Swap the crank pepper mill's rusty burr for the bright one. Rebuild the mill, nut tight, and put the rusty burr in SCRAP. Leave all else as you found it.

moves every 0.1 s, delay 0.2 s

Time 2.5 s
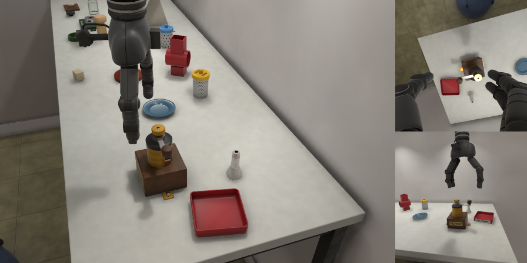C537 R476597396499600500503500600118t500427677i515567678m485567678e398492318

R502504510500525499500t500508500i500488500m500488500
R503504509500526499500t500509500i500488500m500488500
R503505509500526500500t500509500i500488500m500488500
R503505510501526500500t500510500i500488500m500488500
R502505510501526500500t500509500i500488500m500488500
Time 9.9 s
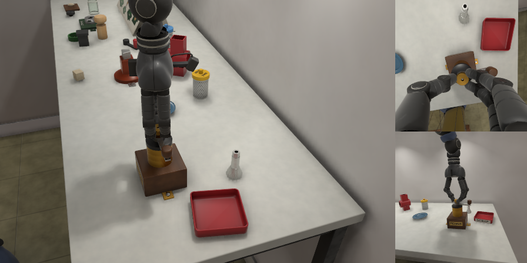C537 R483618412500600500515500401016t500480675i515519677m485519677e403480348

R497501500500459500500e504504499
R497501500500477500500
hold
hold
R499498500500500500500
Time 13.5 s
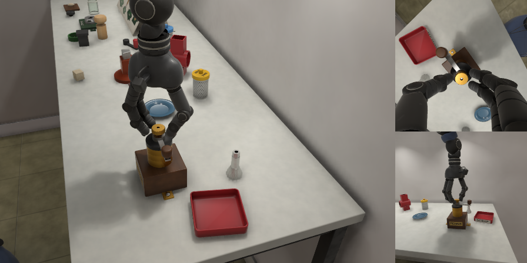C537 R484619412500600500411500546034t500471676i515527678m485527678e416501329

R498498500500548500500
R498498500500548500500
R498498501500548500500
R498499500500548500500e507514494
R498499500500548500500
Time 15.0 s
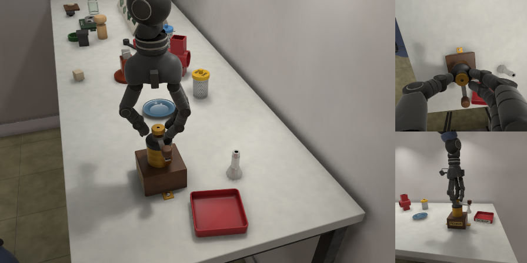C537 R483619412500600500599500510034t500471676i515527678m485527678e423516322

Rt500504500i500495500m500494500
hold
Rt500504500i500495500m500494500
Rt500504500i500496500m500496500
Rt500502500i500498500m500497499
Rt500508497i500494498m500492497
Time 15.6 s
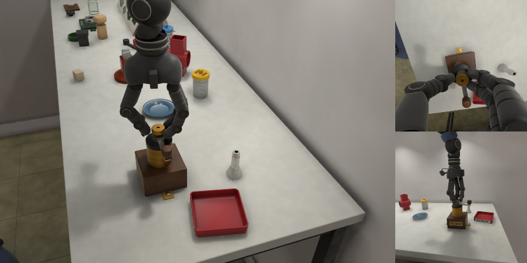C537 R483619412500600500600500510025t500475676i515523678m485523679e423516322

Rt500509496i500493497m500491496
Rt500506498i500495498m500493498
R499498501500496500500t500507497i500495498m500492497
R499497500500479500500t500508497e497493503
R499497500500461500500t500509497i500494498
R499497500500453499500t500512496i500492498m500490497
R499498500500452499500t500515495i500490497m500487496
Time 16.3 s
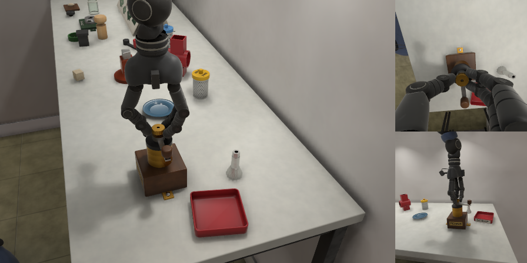C537 R483619411500600500597500522020t500478676i515519677m485520678e422514322

R499497500500452500500t500517493i500489496m500486495
R500497500500452500500t500516494i500490496m500487496
R500497501500451500500t500514495i500491497m500488496e498495503
R500497501500452500500m500489497
R500498501500452500500t500513495i500492497m500490496
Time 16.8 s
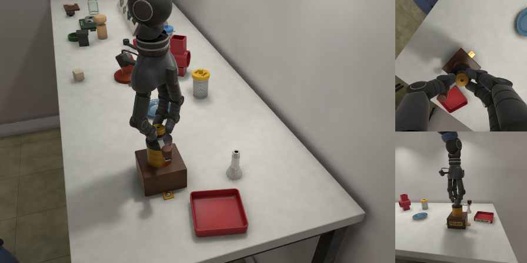C537 R483619411500600500544500590018t500478676i515518677m485519678e419509324

R500498501500451499500t500512496i500493498m500491497
R500497502500451499500t500511496m500492497
R500497502500451499500i500494498
R500498502500450500500t500511496e497493506
R499498502500450500500m500493498
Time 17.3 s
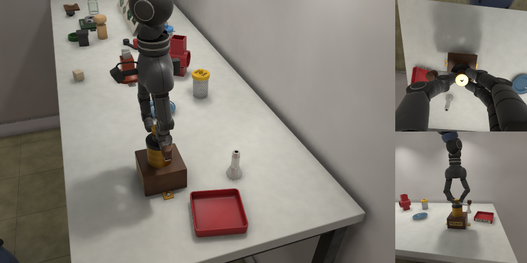C537 R483619411500600500458500591019t500478676i515519677m485519678e417503328

R499498502500449500500t500510496i500494498
R499497503500449499500
R498498503500449499500
R498498503500450500500
R498498502500449500500e496492508
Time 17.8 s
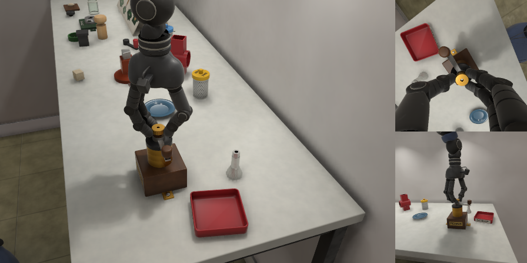C537 R484619411500600500402500520019t500478676i515519678m485520678e414497332

R498498502500449500500
R497497502501449500500
R497498502501449499500
R497498502500450499500
R497497502500449500500
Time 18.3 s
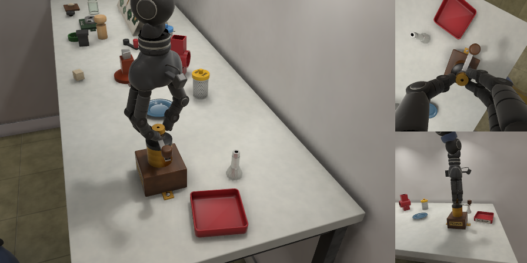C537 R484619412499600500426499433019t500478676i515519678m485520678e410490338

R497498502500449500500
R497498501500449500500
R497498500500449500500t500510497i500492497m500491497
R497498500501450500500e496494507
R497498500501450500500e499499500
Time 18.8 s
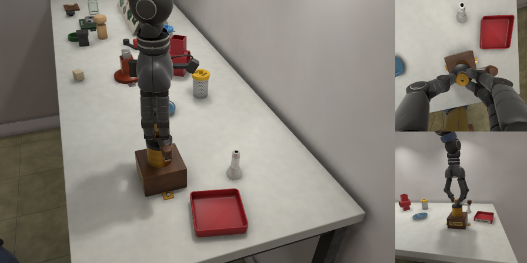C537 R483619412500600499511499401019t500478675i515520678m485520678e405483346

R498498500501455500500e502502498
R498498500500474500500
R498498500500491500500t500508497i500493498m500492497
Rt500507497i500495498m500493497
Rt500505498i500496499m500494498
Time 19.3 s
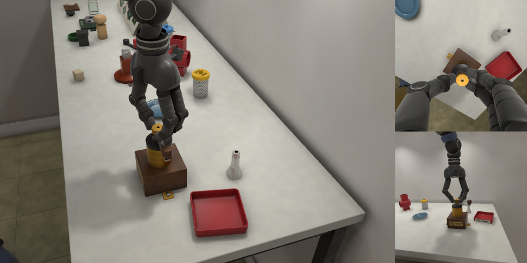C537 R483619412500600500578500437019t500478676i515519677m485520678e403480348

Rt500504499i500497499m500496499
Rt500501500i500499500m500499500
Rt500499500i500501500m500501500
Rt500498500i500502500m500502500
Rt500497500i500503500m500503500
Rt500496500i500505500m500505500
Ri500506500m500506500
Rt500497500i500504500m500503500
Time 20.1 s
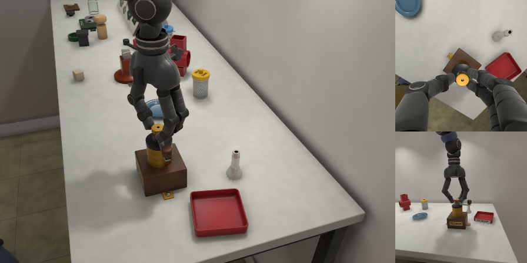C537 R483619412500600500578500438026t500475676i515523678m485524678e403480348

hold
hold
R499498501500505499500
R499498501500523499500
R499498501500540500500
R499499501500549500500e514517485
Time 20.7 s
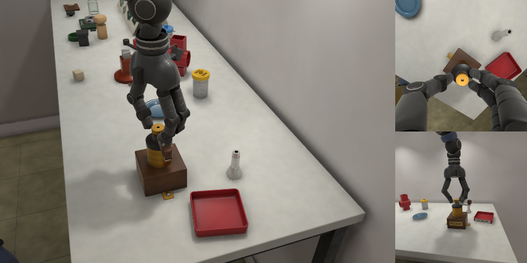C537 R483619412500600500576500435034t500471676i515527678m485528679e403480348

R499499501500551500500
R499499501500550500500
R500498501500550500500
R500498501500551500500
R499499500500551500500
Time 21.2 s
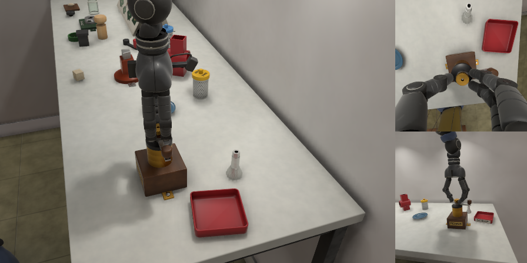C537 R483619412500600500502500400034t500471676i515527678m485528679e407487340

R499499500500551500500
R499498500500551500500e512518489
R500498500500550500500
R500499500500550500500
R499498500500550500500
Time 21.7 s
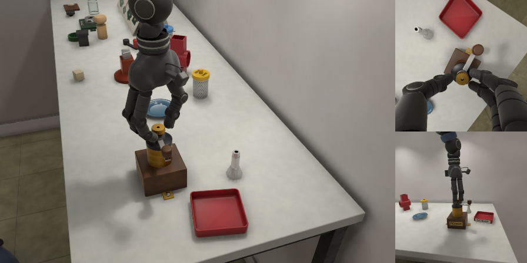C537 R483619412500600500420500440034t500471676i515527678m485528679e412494334

R498498499500550501500
R498498499500551500500
R499499500500550500500
R498499500500550500500
R498499500500549500500e509516492
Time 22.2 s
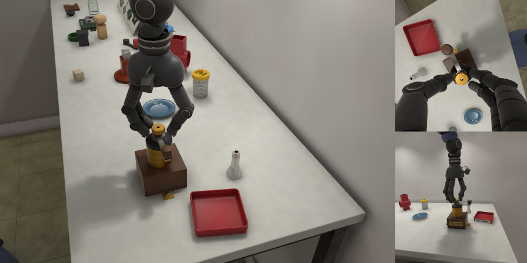C537 R484619412500600500404500528034t500471676i515527678m485528679e416501329

R498499499500549500500
R498498500500549500500
R498498500500548500500
R498498500500548500500
R498499500500548500500
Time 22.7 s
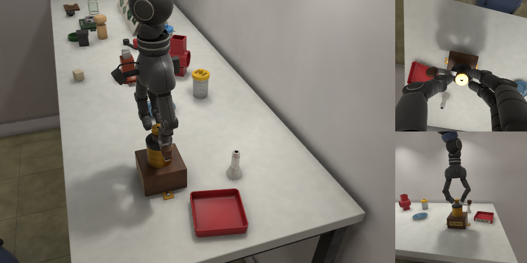C537 R483619411500600500464500593034t500471676i515527678m485528679e419507326

R498498501501548500500e507514494
R497499500501548500500
R498499500500548500500
R498498501500548501500
R498498502500549500500e507511497
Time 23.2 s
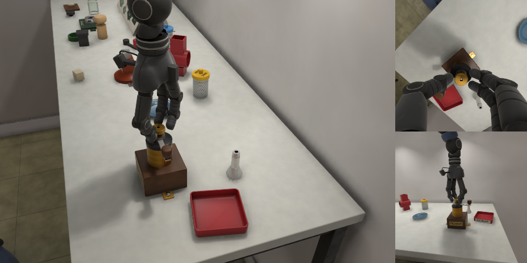C537 R483619411500600501550499586034t500471676i515527678m485528679e421512322

R498499501500548500500
R498498500500544500500
R498498501500527500500
R498498501
hold
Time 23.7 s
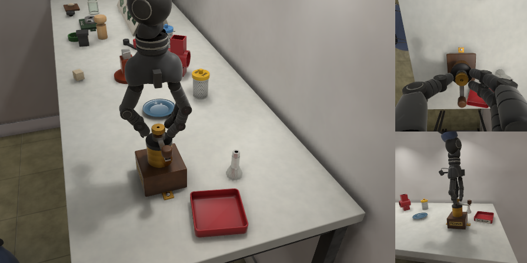C537 R483619411500600500598500517034t500471676i515527678m485528679e423516321

hold
Rt500504500i500495500m500494499
hold
Rt500504500i500495500m500494500
Rt500504500i500495500m500496500
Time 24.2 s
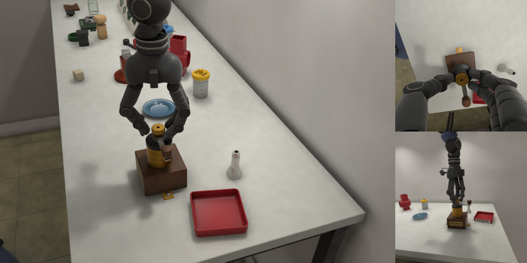C537 R483619411500600500600500510029t500473676i515525678m485525678e423516321

Ri500498500m500498500
Rt500510496i500492497m500492497
R498499501500496500500t500517493i500487495m500487495
R499499500500478500500m500487495e497494503
R499498500500461500500m500488496
R499497500500454500500
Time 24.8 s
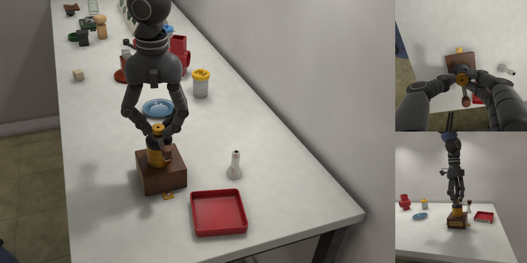C537 R483619411500600500599500512019t500479675i515520677m485520677e423516322

R500498500500451500500t500515495i500490497
R500498500500452499500
R500497500500452499500
R500498500500451500500t500514495i500491497m500490497e498495503
R500498501500451500500t500513495m500491497
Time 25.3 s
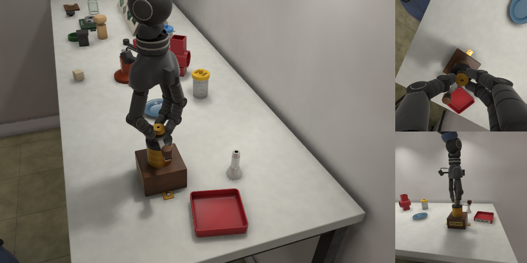C537 R483619411500600500560500580018t500478676i515519677m485519677e420510324

R500498501500452500500t500512495i500493497m500492497
R500498501500452499500t500511496i500493498
R500498502500451499500
R500498502500450500500m500493498e498493507
R499498502500450500500
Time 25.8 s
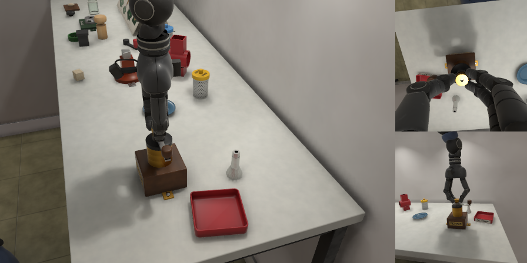C537 R483619411500600500475500597019t500478676i515519677m485519677e417505327

R499498502500450499500
R499498502500450499500
R499498502500449500500
R499498503500449500500
R498498503500449499500
